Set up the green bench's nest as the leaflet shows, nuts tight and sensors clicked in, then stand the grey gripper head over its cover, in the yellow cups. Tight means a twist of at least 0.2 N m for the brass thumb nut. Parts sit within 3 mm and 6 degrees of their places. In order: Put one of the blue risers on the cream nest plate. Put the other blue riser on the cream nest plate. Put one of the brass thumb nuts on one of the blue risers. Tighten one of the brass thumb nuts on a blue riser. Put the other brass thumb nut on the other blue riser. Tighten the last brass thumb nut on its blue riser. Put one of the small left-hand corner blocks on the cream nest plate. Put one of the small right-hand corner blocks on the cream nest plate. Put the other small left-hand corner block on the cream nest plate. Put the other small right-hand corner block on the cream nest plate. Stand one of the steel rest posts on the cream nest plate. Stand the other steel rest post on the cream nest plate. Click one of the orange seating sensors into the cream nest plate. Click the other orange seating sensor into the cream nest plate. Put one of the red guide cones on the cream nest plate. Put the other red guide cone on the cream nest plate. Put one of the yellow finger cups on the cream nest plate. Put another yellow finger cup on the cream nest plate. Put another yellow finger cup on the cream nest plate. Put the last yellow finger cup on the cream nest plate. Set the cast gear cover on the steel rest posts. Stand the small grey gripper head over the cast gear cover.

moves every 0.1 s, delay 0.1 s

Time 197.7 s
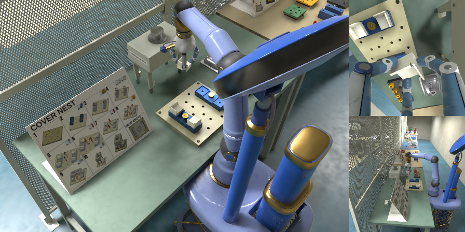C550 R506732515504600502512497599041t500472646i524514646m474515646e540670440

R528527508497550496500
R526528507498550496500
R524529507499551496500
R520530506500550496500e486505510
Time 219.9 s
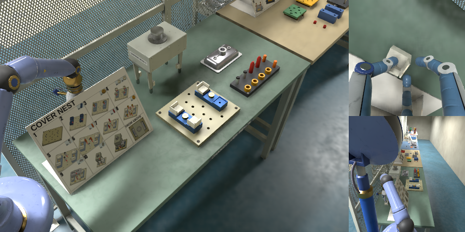C550 R397778484499599490568508573037t500473647i523514647m477513647e371672427

Rt500503500i497498500m503498500
Rt500505500i495497500m505497500
Rt500505500
Rt500505500i495497500m505497500
Rt500505500i495497500m505497500
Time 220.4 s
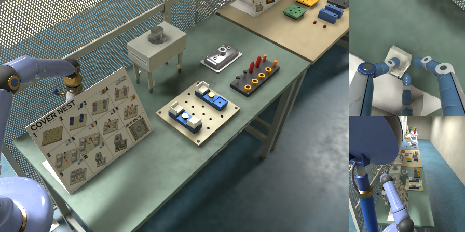C550 R397778484499599490568508573029t500477647i519511647m481511647e371672427

Rt500505500i495497500m505497500
Rt500505500i495497500m505497500
Rt500505500i495497500m505497500
Rt500505500i495497500m505497500
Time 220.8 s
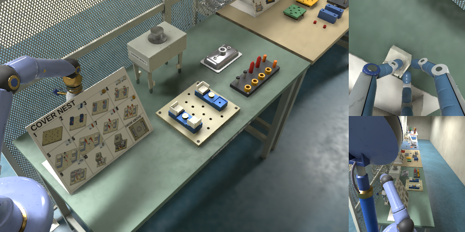C550 R397778484499599490568508573016t500483647i514508647m486508647e371672427

Rt500505500i495497499m505497499
Rt500500499i495497499m506497499
Rt500499499i499499499m506496499
hold
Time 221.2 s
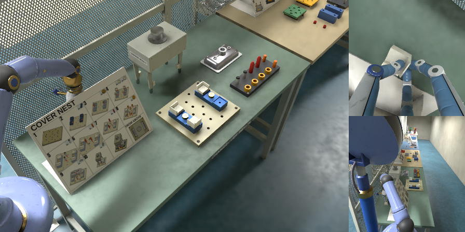C550 R397778484499599490568508573008t500487647i509506647m491506647e371672427

Rt500506498i495496497m504497497
Rt500514494i485491491m514491490
Rt500521489i476486482m522486481
R500498500t500521487i476485480m524485479
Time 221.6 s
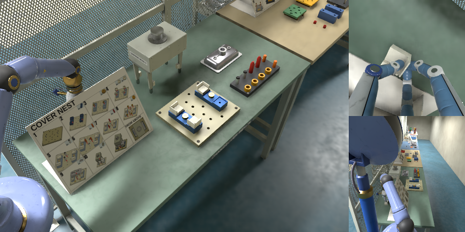C550 R397778484499599490568508573003t500487646i507504646m494504646e371672427

R500492500t500521488
R500484500m523485480
R498477502
R496472505500501500500i477485481
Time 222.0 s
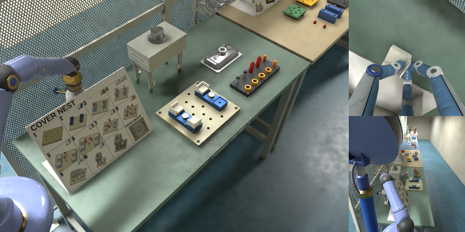C550 R397776484499599490568508573001t500488646i506504645m495504646e371670426

R493466507500504500500
R492460508499506500500
R494453505499506500500
R498447501500506499500
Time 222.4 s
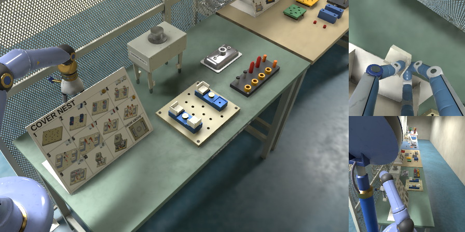C550 R394761487498599490571508570001t500488646i506504645m495504646e369666423

R500445497500506499500
R499445496499506500500
R499445496499506500500
R499446495499507499500
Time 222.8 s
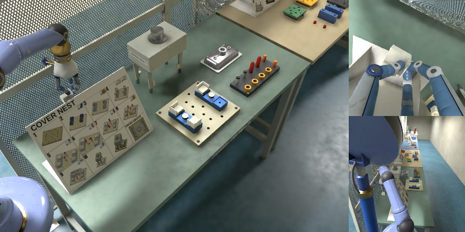C550 R393738487498600490577507563001t500488646i505504645m495504646e368659417

R499446492499510499500
R500448488499512499500
R505455477499516499500
R510461466499519498500
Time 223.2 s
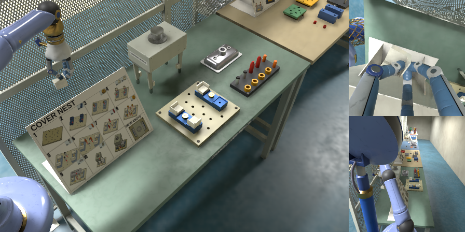C550 R393716483498599490585507552001t500488646i505504645m495504646e367655412

R514470460499520498500
R516476458499519498500e495479469
R516482459499518498500
R515486462499517498500
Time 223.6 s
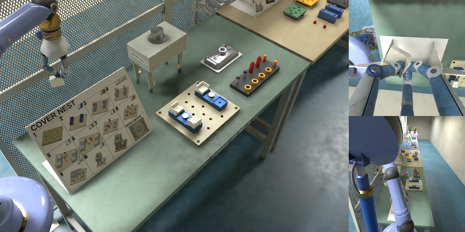C550 R398702468498600490596504527001t500488646i505504645m495504646e366645399

R513490468499514499500
R510493475499511499500
R506496485499507499500
hold
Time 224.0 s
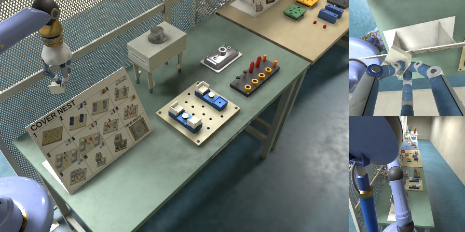C550 R404697454498600491600502507001t500488646i505504645m495504646e365640389

hold
R500500500
hold
B499498502
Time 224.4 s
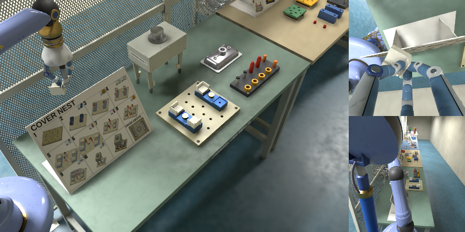C550 R404697453499599490600502504001t500488646i505504645m495504646e365639388

B498493506
B496488511
B495483516
B493478521
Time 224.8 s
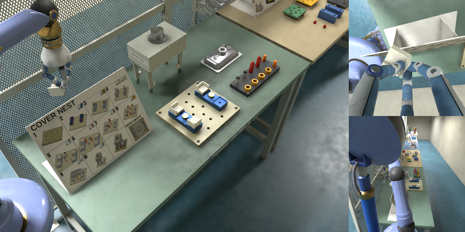C550 R404697451499599490600502506001t500488646i505504645m495504646e366639386

B492473525
B490468529
B490465533
B489461537
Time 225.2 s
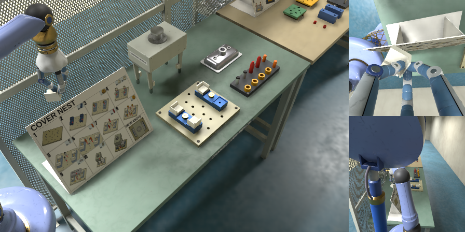C550 R402697445499599490599502513001t500488646i505504645m495504646e369639377

B488457540
B486453543
B486451545
B485448548
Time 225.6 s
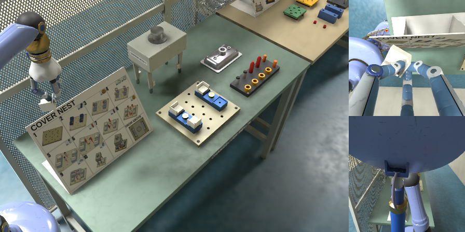C550 R399697436500599490597502522001t500488646i505504645m495504646e374639363

B485447549
B485445551
B485444552
B484444551
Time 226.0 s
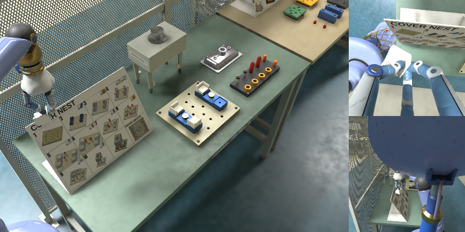C550 R398697423502599490593502536001t500488646i505504645m495504646e383639347

B484444551
B485445551
B485446549
B485447548
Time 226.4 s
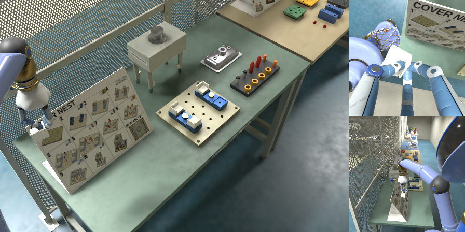C550 R399697407504599491586502551001t500488646i505504645m495504646e395639332

B486450546
B487453544
B487455542
B488459538
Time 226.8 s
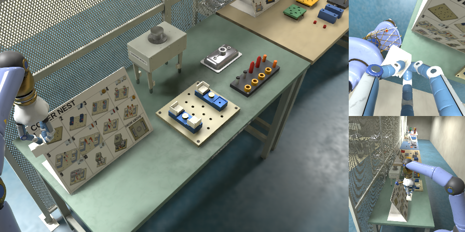C550 R401697395505599491578502562001t500488646i505504645m495504646e408639319

B489463534
B490467530
B491471527
B493476522
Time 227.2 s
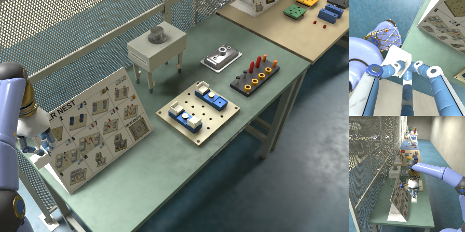C550 R405697385506599492572502570001t500488646i505504645m495504646e419639311

B494481517
B496486513
B497492509
hold
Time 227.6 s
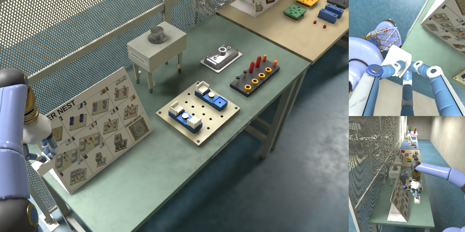C550 R407697381506599492568502574001t500488646i505504645m495504646e425639307

hold
hold
hold
hold
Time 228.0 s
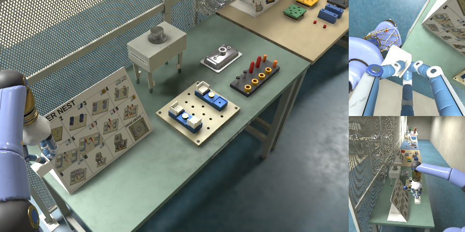C550 R406697380506599492567502574001t500488646i505504645m495504646e426639307

hold
hold
B501498501
B502494503
B504489505
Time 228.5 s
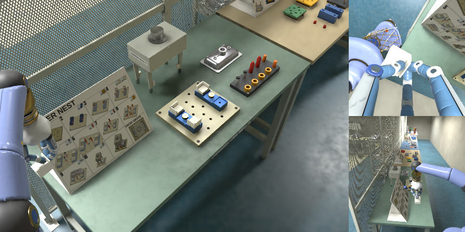C550 R407697380506599492567502574001t500488646i505504645m495504646e426639307

B505485506
B507481508
B508477510
B510473512
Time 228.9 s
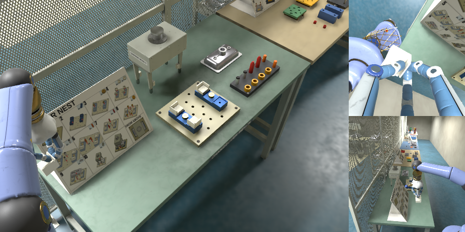C550 R410697381506599492566502575001t500488646i505504645m495504646e431639309

B511469514
B513464516
B514460517
B516457518
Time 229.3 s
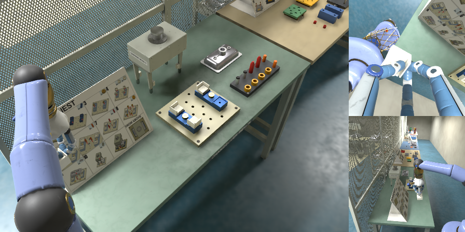C550 R418697385507599492563502578001t500488646i505504645m495504646e442639313

B517454520
B519450523
B520446524
B521443525
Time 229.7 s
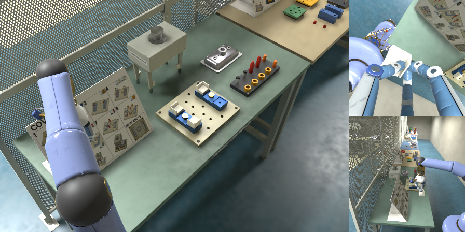C550 R431697391507599493558502581001t500488646i505504645m495504646e458639320

B522442525
B524438527
B524437528
B525435529
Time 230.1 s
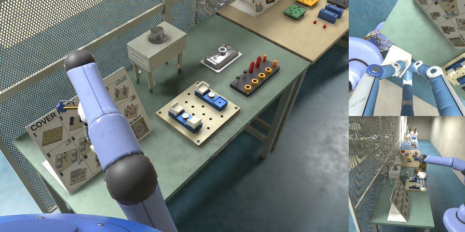C550 R443697398508599493553502585001t500488646i505504645m495504646e478639331

B526432530
B527429530
B526430530
B527428532
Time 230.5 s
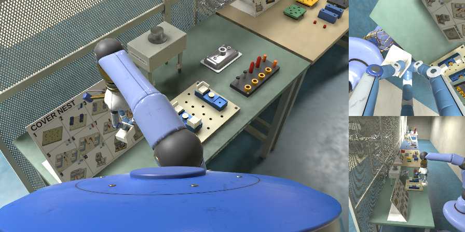C550 R460697409508599494545502589001t500488646i505504645m495504646e500639345

B527428532
B528427532
B528427532
B529426532
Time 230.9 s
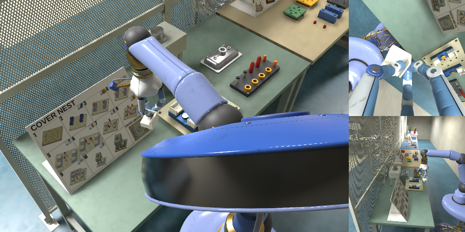C550 R478697424509599495536502593001t500488646i505504645m495504646e522639363

B529425533
B528428532
B527428532
B527429531
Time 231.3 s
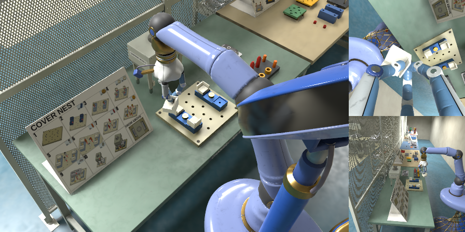C550 R494697440509599495527502596001t500488646i505504645m495504646e543639382

B526431530
B526431530
B526433530
B525434529
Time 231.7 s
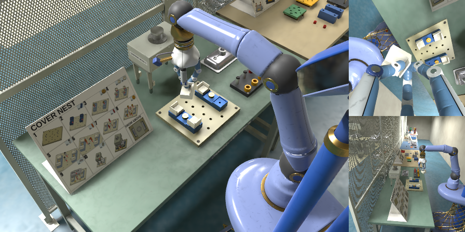C550 R505697453509599496519502598001t500488646i505504645m495504646e561639403

B523438527
B522440526
B522442525
B521444524
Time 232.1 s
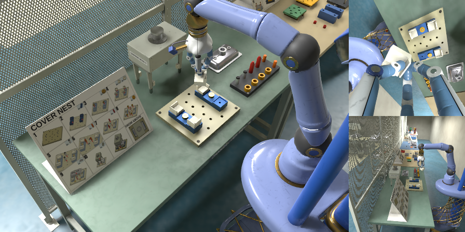C550 R517697470510599497510502599001t500488646i505504645m495504646e576639423

B520448523
B518452522
B516456520
B515458518
